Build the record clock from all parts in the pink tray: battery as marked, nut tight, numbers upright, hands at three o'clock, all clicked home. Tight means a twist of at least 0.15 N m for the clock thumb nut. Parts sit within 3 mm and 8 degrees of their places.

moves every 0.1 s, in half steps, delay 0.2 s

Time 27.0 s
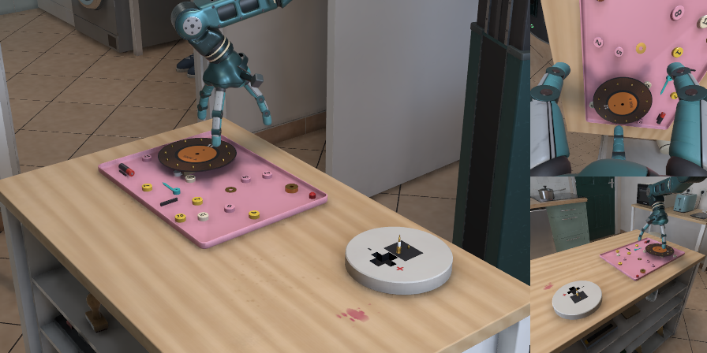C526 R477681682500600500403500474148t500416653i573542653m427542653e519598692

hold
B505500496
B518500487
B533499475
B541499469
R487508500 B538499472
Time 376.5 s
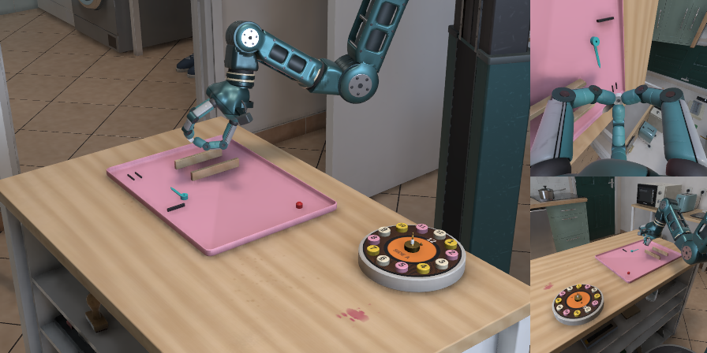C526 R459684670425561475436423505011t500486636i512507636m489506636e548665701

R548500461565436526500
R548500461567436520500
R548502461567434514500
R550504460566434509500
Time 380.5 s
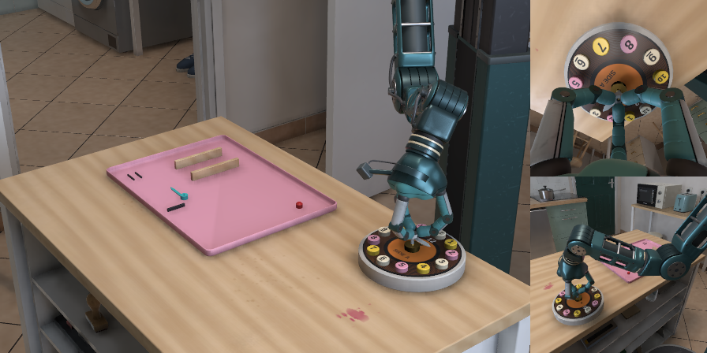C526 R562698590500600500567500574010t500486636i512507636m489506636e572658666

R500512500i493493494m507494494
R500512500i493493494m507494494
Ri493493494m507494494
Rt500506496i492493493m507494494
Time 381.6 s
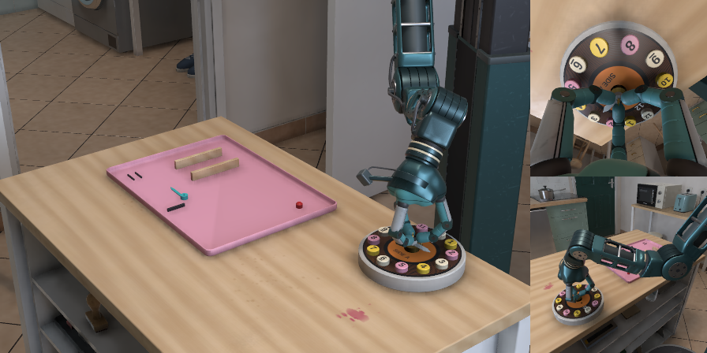C526 R562700590500600499567501574010t500486636i512507636m489506636e572659667

Ri485488487m514490488
Ri485488487m514490488
R500512500i485488487m514490488
R500510500i485488487m514490488
R500508500i485488487m514490488
Ri485488487m514490488
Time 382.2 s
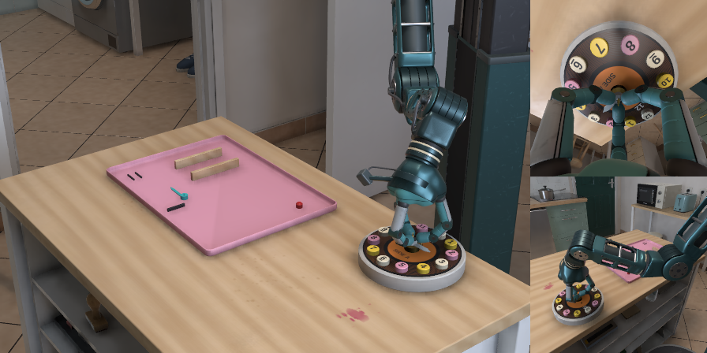C526 R562700590500600499567501574010t500486636i512507636m489506636e572659667

Ri485488487m514490488
Ri485488487m514490488
Rt500507495i490492492m509493493
Rt500501499i498498499m502499499
Rt500499500i501500500m499500500
Rt500498500i501501500m499501500
Rt500497500i502501500m498501500
Rt500497501i503502501m497502501
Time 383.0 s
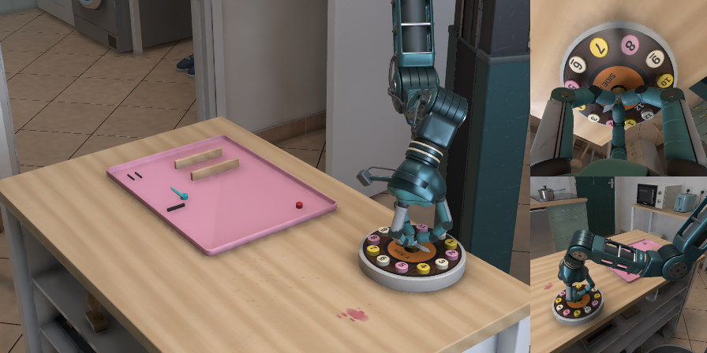C526 R562701590500600500567500574012t500485636i512507635m489506635e572659667

hold
Rt500499500
R500498500m498501501
R500498500
R500494500
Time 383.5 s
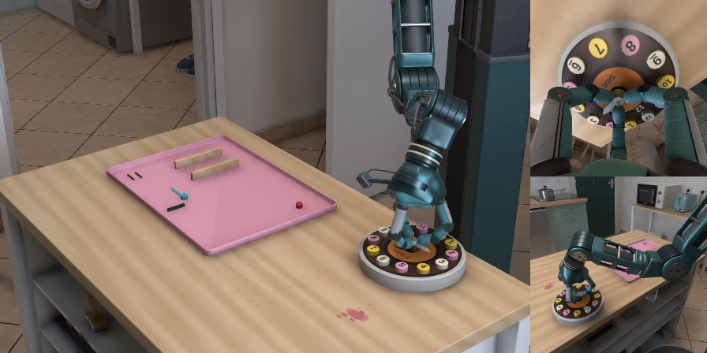C526 R562701590500600500567500574018t500482636i515509636m486508636e572659667

R500486500m499501500
R500482500
R500488500
hold
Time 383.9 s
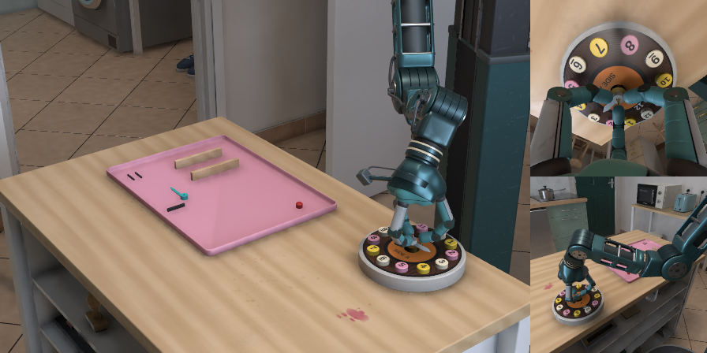C526 R562699590500600500567500574019t500482636i515509636m485509636e572658667

hold
Rt500501500i499499500m501499500
R499498502t500505500i496498500m504498500
hold
R499502502t500500501i499500500m501500500
R499512502t500505497i492495494m508495494
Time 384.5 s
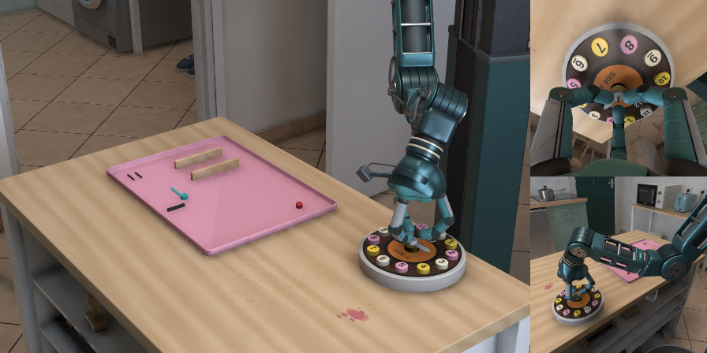C526 R561698590500600500567500574012t500486636i512507636m487507636e572658667

R500520503t500501500i499499500m501499500
R500528507t500505497i494496496m506496496
R502532511t500499503i503502503m497502503
R502538514t500498504m497502504
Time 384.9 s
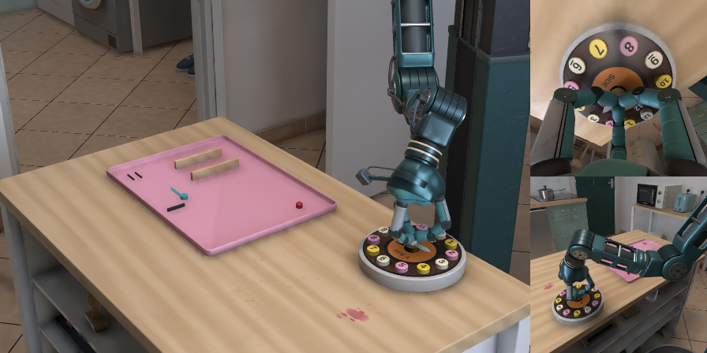C526 R561700590500600500567500574004t500489634i508505634m491505634e572659667

R502542514t500499502i500500501m500500502
R503536512t500503500i495497498m505497498
R502528511t500507497i490494494m510494494
R501512506t500511494i485491489m515492489
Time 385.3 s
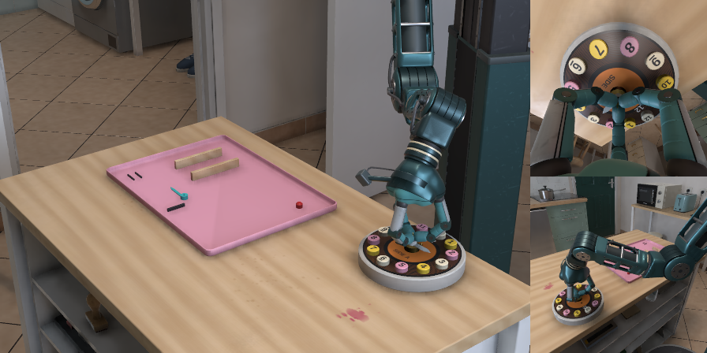C526 R561701590499600497567503574004t500489632i508505632m492505632e572659668

R500498500t500509495m514492490
R501486498t500508496i488493491m512493492
R501480498t500505497i492495494m509495494
R501480498t500502499i496498497m505497497
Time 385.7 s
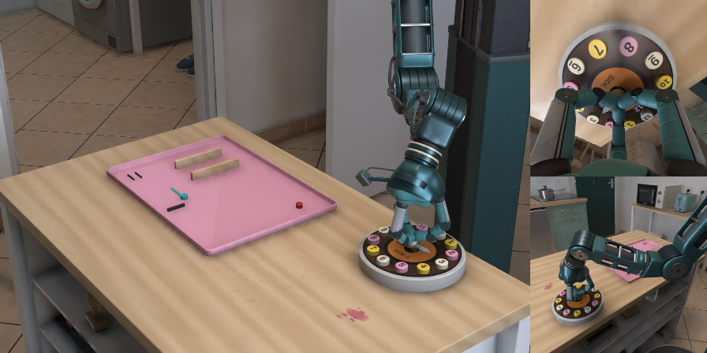C526 R561700590500600500567500574000t500491634i506503634m493504633e572659667

Rt500499500i500500499m501500499
Rt500496502i504502502m497502502
hold
R500500500t500496502i506503502m495503503
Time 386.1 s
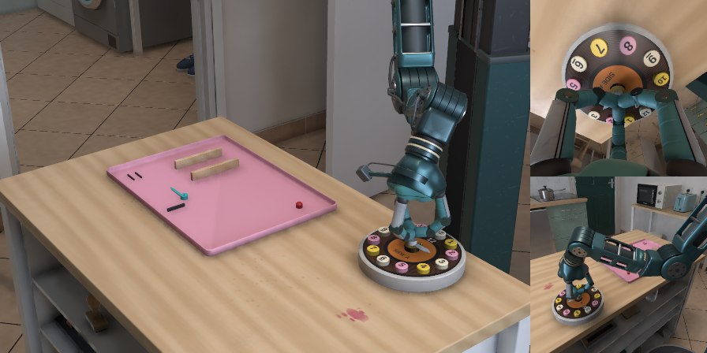C526 R561698590500600500567500574001t500490635i507504634m493504634e572658667

R498486499t500492501i509505501m492505502
R496470502t500491501i509505501m491505501
R477468515500506500500
R452478532500514500500t500497500
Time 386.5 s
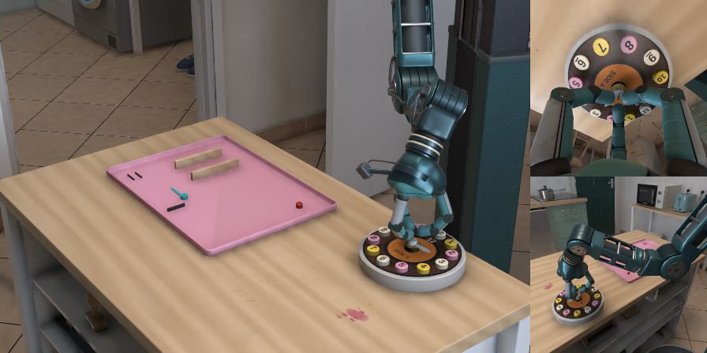C526 R561696590500600500567500574016t500483637i514508636m486508636e572658666

R418490551500528500500
R393498565500540500500
R379502573501554498500
R378500574501566498500
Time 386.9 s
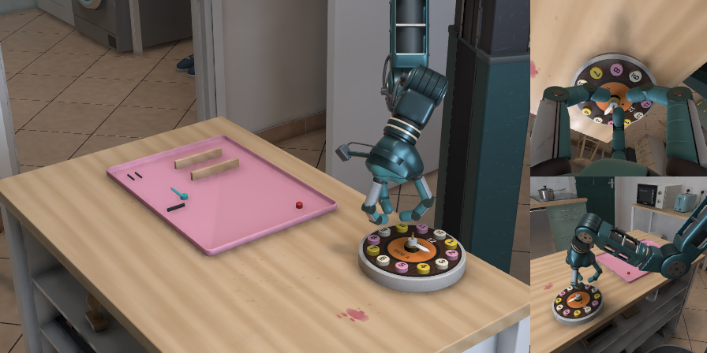C526 R546692599500600499579500561027t500478637i518511637m481511637e567660670

R379500573502580501500
R385500569500588503500
R394500563498594503500
R406498557492596504500
